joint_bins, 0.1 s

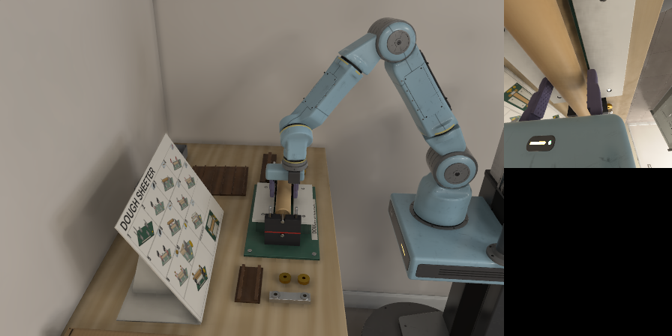R joints 1 27 14 115 -23 46 -82, 502 74 94, 0 -1 -100, -100 0 0, 54. Torso joints 517. Base. Camera 521 1126 783, 8 -86 -50, -100 -9 -1

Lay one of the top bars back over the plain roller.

127 125 127 127 129 133 131 193 128 128 128 128
